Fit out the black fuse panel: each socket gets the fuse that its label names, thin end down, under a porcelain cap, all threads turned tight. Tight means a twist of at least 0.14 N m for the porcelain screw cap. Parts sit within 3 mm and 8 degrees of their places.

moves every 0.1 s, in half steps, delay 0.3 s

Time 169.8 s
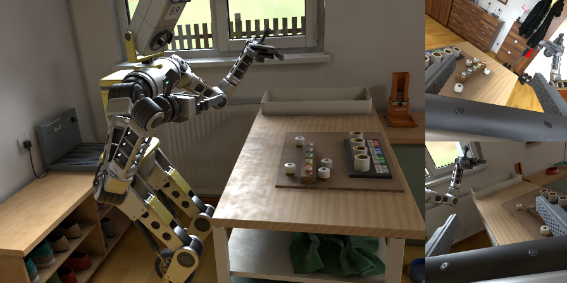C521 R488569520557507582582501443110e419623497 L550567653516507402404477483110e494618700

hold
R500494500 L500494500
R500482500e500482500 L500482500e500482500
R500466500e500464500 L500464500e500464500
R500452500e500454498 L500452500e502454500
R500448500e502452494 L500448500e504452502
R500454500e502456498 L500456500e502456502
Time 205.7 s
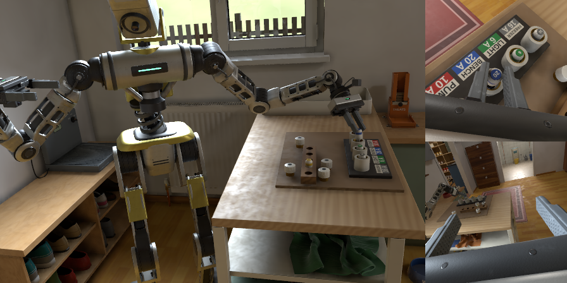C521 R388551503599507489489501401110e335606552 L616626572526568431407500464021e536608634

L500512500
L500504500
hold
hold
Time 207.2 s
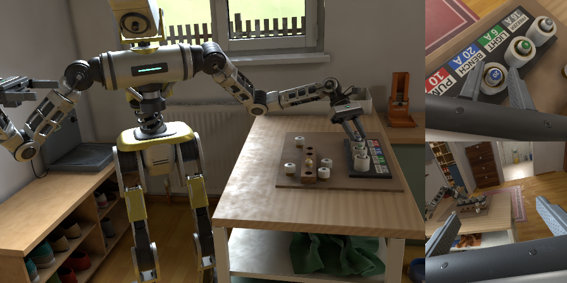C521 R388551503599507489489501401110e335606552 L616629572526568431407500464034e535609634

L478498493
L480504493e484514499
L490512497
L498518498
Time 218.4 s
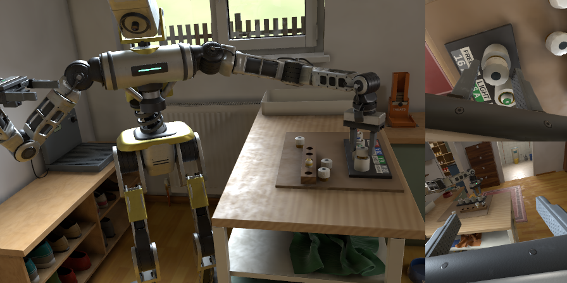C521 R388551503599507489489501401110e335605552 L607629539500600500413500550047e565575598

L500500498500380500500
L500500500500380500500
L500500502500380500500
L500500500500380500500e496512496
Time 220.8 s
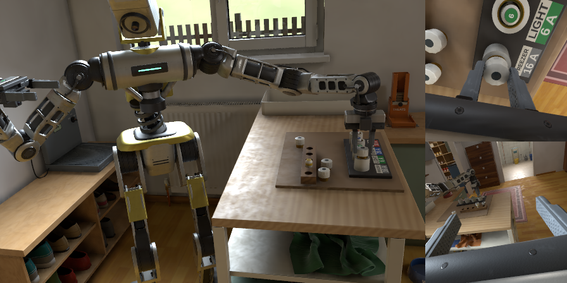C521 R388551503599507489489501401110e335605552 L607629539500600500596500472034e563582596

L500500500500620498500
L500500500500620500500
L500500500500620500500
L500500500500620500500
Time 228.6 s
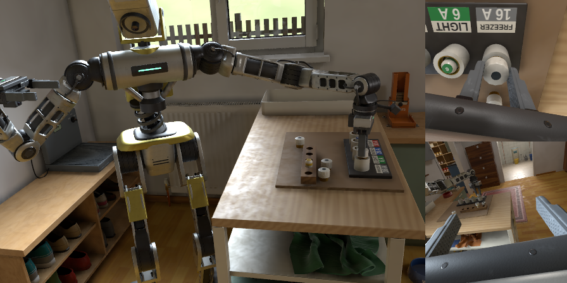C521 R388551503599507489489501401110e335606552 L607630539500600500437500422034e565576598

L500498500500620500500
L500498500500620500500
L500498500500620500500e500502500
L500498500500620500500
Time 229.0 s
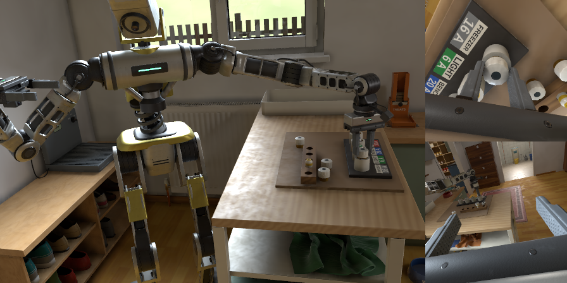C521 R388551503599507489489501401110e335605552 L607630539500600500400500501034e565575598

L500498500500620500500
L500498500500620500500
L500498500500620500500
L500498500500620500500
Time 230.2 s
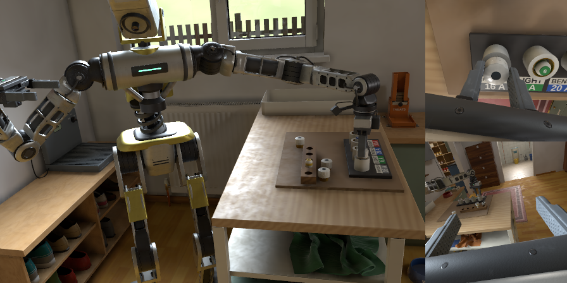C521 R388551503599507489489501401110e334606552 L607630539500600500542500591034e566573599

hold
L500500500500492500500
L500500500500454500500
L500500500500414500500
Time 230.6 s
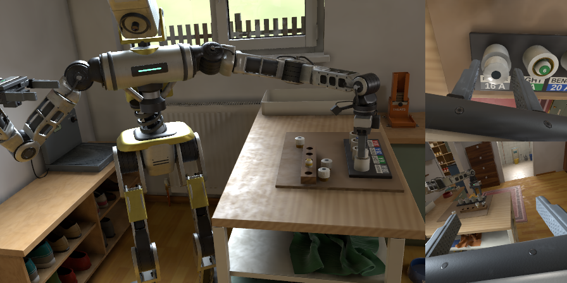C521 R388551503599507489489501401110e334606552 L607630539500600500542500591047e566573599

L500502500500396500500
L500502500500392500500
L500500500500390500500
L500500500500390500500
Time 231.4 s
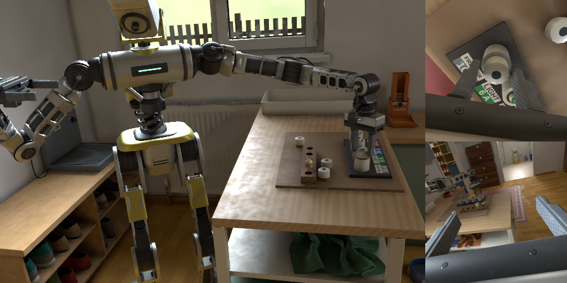C521 R388551503599507489489501401110e334606552 L607630539500600500427500568047e566574598

L500500502500390500500
L500500500500392500500
L500500500500392500500
L500500500500390500500
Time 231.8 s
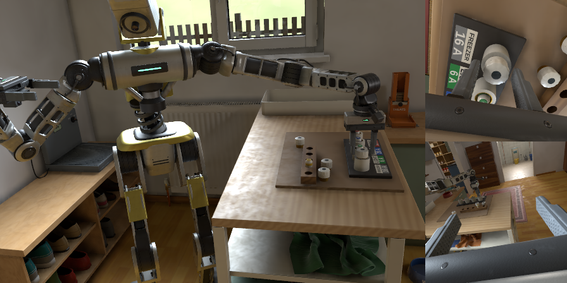C521 R388551503599507489489501401110e335605552 L607630539500600500400500503047e565576598

L500500500500390500500
L500500500500390500500
L500500500500390500500
L500500500500392500500e496514496
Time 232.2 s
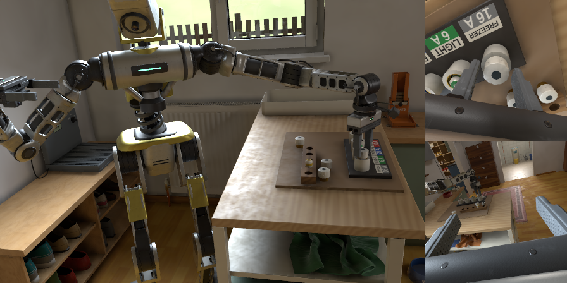C521 R388551503599507489489501401110e335605552 L607630539500600500429500429047e565576598

L500500500500392500500
L500500500500398500500
L500500500502436500500
L498500500502476500500
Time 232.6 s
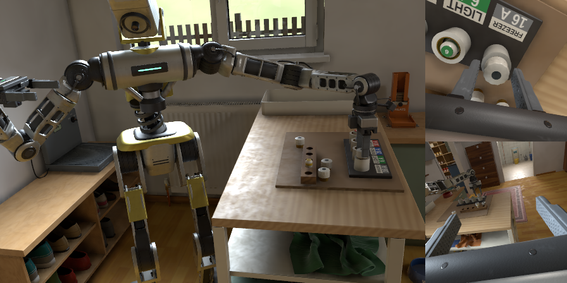C521 R388551503599507489489501401110e335606552 L607630539500600500513500401047e564579597

L500500500500496500500
L500500500
L500500500500500500478
hold
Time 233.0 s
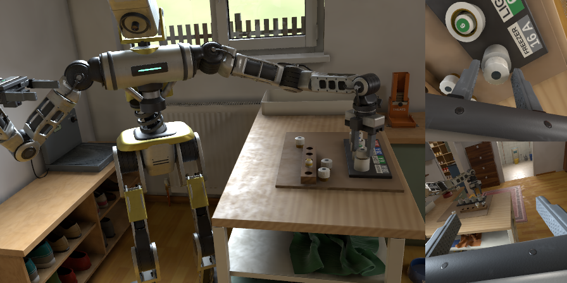C521 R388551503599507489489501401110e335605552 L607630539500600500550500414047e564579597

hold
hold
L500500500500510500500
L500500500500550500500
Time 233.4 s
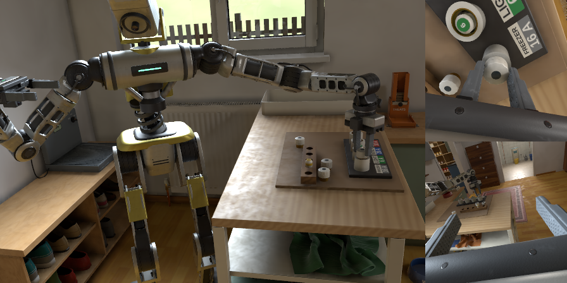C521 R388551503599507489489501401110e335605552 L607630539500600500550500414034e564579597

L500500500500594500500
L500500500500614500500
L500500500500618500500
L500500500500618500500
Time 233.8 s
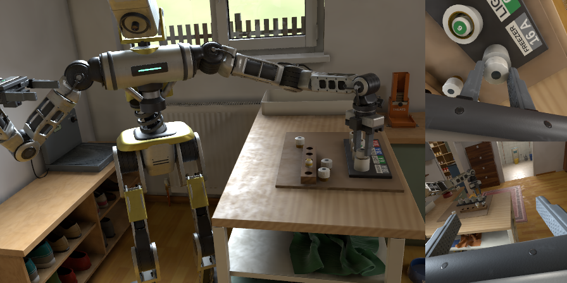C521 R388551503599507489489501401110e335605552 L607630539500600500527500404034e564578597

L500500500500618500500
L500500500500618500500
L500500500500620500500
L500500500500620500500
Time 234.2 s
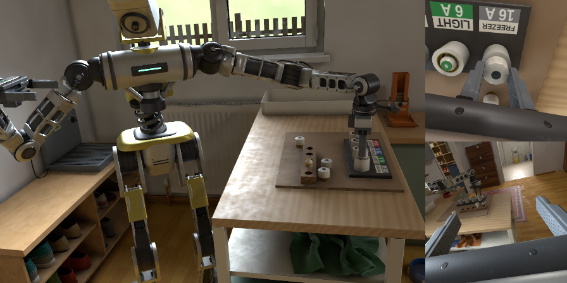C521 R388551503599507489489501401110e335605552 L607630539500600500443500418034e565577598

L500500500500618500500
L500500500500618500500
L500500500500618500500
L500500500500618500500
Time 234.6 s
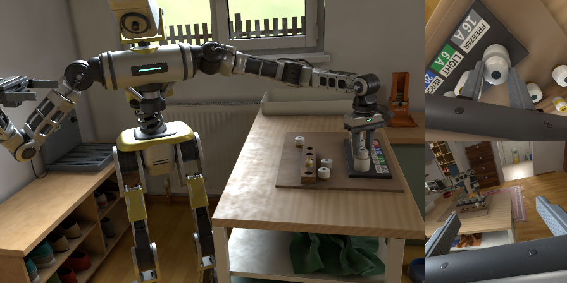C521 R388551503599507489489501401110e335605552 L607630539500600500402500482034e565575598

L500500500500620500500
L500500500500620500500e500504498
L500500500500618500500
L500500500500612500500
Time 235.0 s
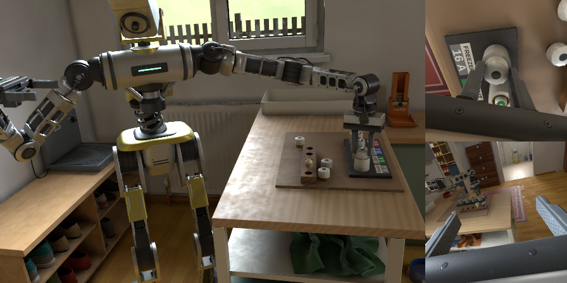C521 R388551503599507489489501401110e335605552 L607630539500600500431500572034e566574598

L500500500500604500500
L500500500500588500500
L500500500500570500500
L500500500500540500500
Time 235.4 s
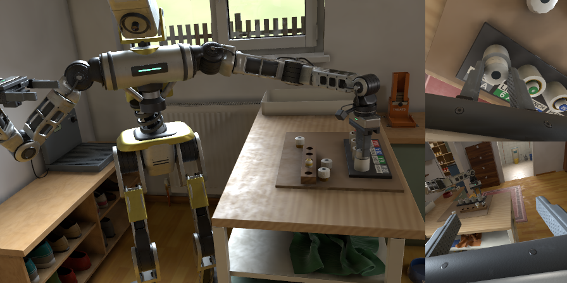C521 R388551503599507489489501401110e334606552 L607630539500600500509500600034e566574598

L500500500500516500500
hold
hold
hold
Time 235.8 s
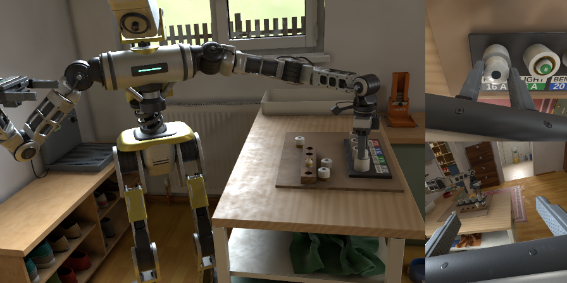C521 R388551503599507489489501401110e334606552 L607630539500600500547500588034e566573598

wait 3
L498502500
hold
hold
L500502500502502500516
hold
L500500500
hold
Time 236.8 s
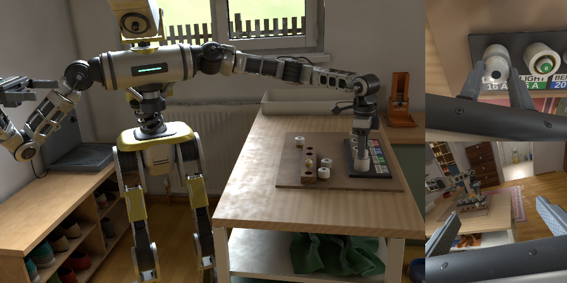C521 R388551503599507489489501401110e335606552 L607630539500600500548500588035e566574598

hold
hold
L500482500500464500500
L498464500500426500500
L490458497498404500500
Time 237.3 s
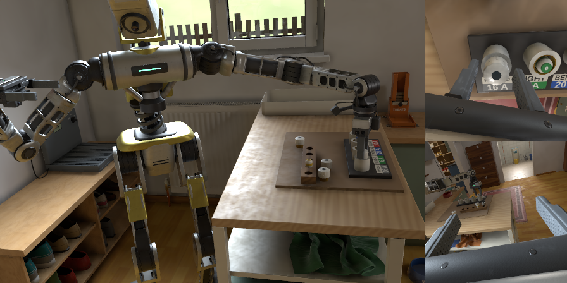C521 R388551503599507489489501401110e334606552 L607630539500600500549500587050e566574598

L476466495500396500500
L464478492500392500500
L457490488500390500500
L453498486500390500500
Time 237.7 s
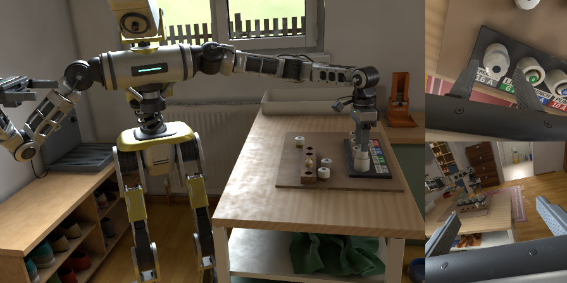C521 R388551503599507489489501401110e334606552 L604623538500600500486500599050e566572599

L451502486500390500500
L451502488500390500500
L453500488500390500500
L453500486500390502500
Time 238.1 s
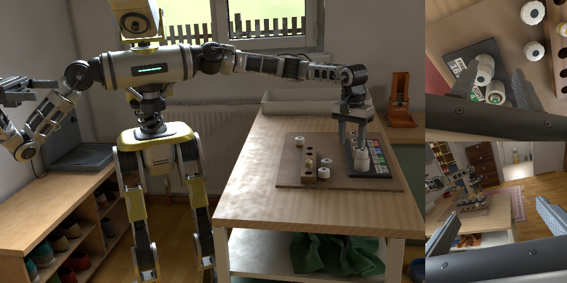C521 R388551503599507489489501401110e334606552 L594621535500600500418500557050e566572602

L451502486498390502500e496516498
L451504488500390500500
L455510488500390500500
L461520490500390500500
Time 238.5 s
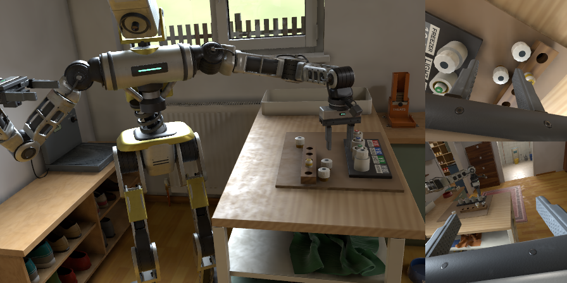C521 R388551503599507489489501401110e335605552 L584622532500600500402500479050e566574602

L470532492500394500500
L484538495500408500500
L492538498500426500500
L498526500500458500500
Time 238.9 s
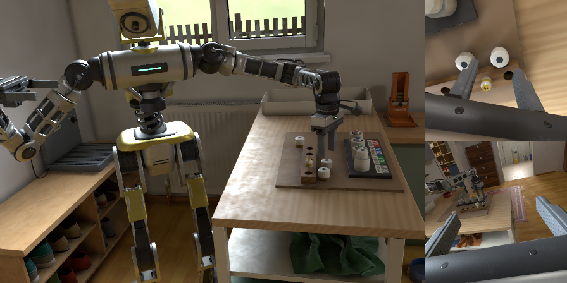C521 R388551503599507489489501401110e335605552 L575626530500600500448500415050e565578601

L500510500500486500500
hold
hold
L500518500
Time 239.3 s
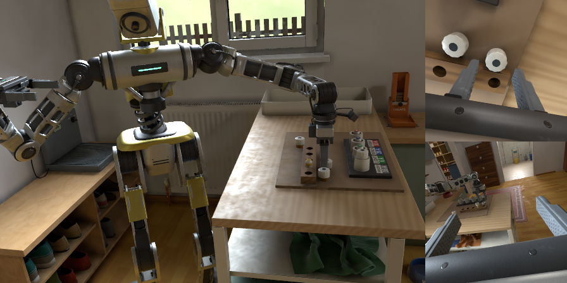C521 R388551503599507489489501401110e335605552 L575631530500600500480500402050e564580601

L502536500
L500544500
L500540500
L500524500
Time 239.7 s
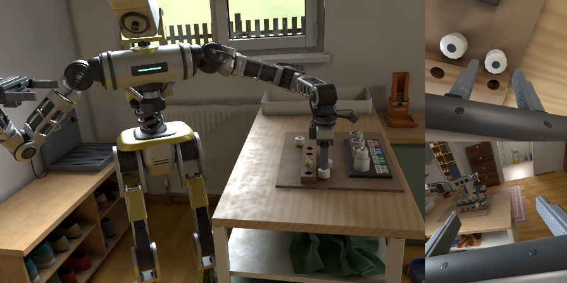C521 R388551503599507489489501401110e335605552 L575635530500600500480500402050e563581601

hold
hold
L500500500
L500500500500500500475
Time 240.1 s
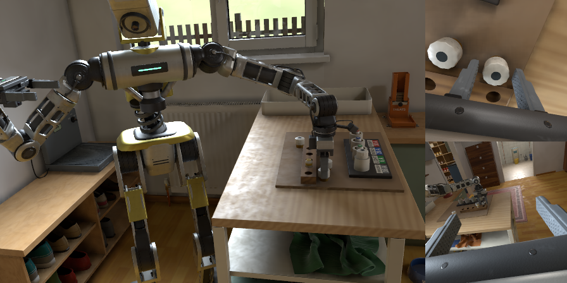C521 R388551503599507489489501401110e335605552 L575641530500600500480500402050e563583601

hold
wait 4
L500476500500490500500
L500450500500478500500
L502422502500456500500
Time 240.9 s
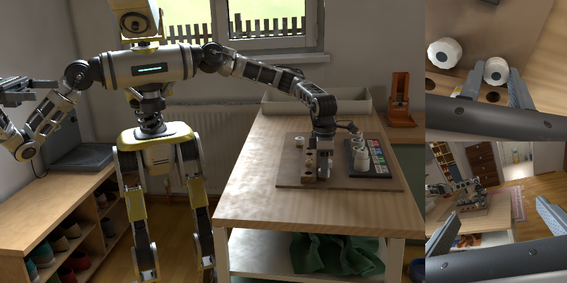C521 R388551503599507489489501401110e335605552 L575641530500600500480500402034e563583601

L506410506500436500500
L527420519500426500500
L552444535500424500500
L569472551500424502500
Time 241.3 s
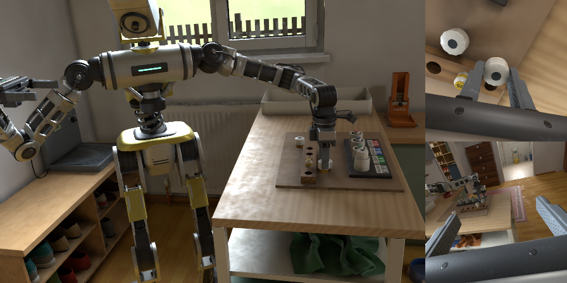C521 R388551503599507489489501401110e335605552 L575628530500600500504500400034e564579602

L579494556500424502500
L583502558500424500500
L583504558502424498500
L583506560502424498500e501480520
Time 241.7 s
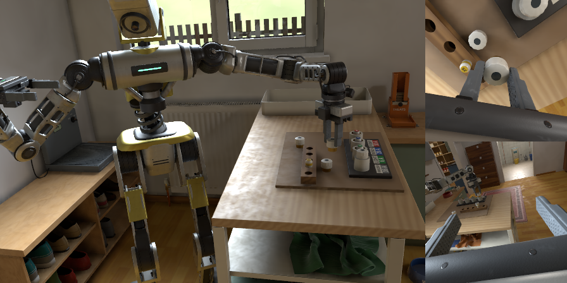C521 R388551503599507489489501401110e335605552 L587618539500600500557500418034e566571608

L577510556500428500500
L558518541500444500500
L533526524500462498500
L514522509500482498500
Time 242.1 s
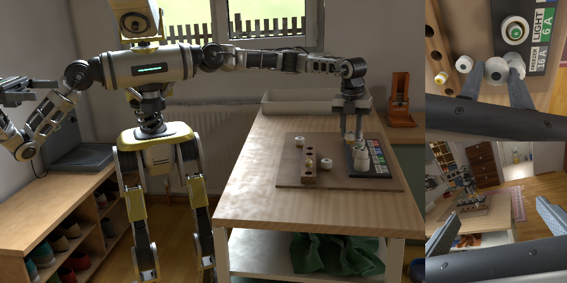C521 R388551503599507489489501401110e335606552 L604619552500600500593500463034e566566613

L504506504500494500500
hold
hold
hold
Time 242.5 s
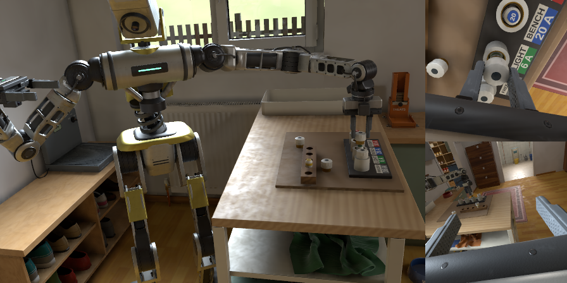C521 R388551503599507489489501401110e335606552 L611624557500600500599500486034e566567613

L500500498
L500506498
L498516498
L498524498
L500526500
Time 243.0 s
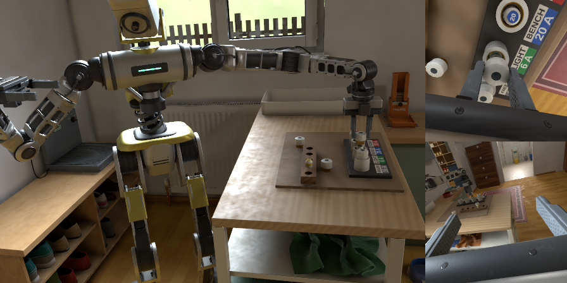C521 R388551503599507489489501401110e335606552 L611623556500600500599500486034e566567613

L500520500500526500500
L500508500500570500500
L498504500500600500500
L498504500500610500500
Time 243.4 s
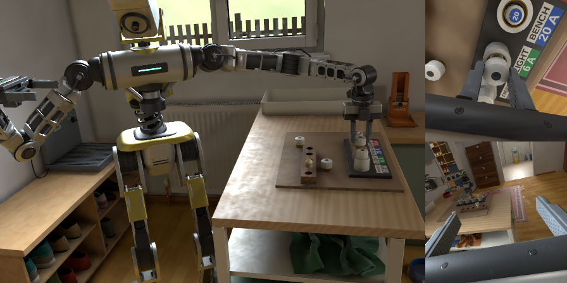C521 R388551503599507489489501401110e335605552 L611628556500600500599500484034e566569613

L498504500500614500500
L500504500500614500500
L500504498500614500500
L500504498500614500500
